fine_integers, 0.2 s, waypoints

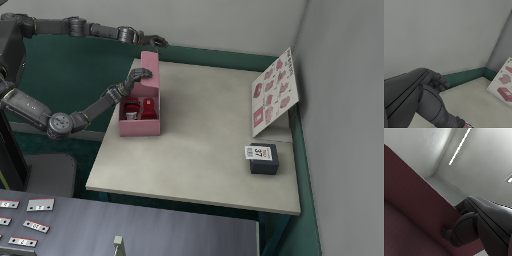R 691 -105 1087, 99 -5 9, -9 1 100, 0, tips 12 34 102, 18 46 103, 1 45 105, -11 46 102, -23 65 92. L 771 200 1018, 72 -39 -57, -51 -86 -7, 63, tips 13 -1 105, 18 -77 106, 4 -77 105, -10 -79 102, -23 -79 90. Base. Camera 659 -1371 2045, 13 69 -71, 99 -13 6
69065,-10531,108703,11596,11074,12132,0,1206,3391,10206,1760,4590,10347,140,4457,10470,-1055,4582,10191,-2289,6521,9208,77092,19995,101832,25206,-7468,13423,6348,1274,-123,10480,1779,-7729,10552,362,-7734,10504,-1043,-7851,10172,-2297,-7905,9020,0,0,0

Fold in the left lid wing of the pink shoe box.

69081,-10448,108192,11292,10825,12383,0,1425,4397,9904,1742,4260,10233,440,3257,9870,-962,4045,10009,-2275,6534,9207,74914,18453,101631,24770,-8164,13210,6350,1286,-97,10478,1774,-7678,10534,360,-7689,10480,-1046,-7835,10173,-2296,-7901,9022,11,-15,-1
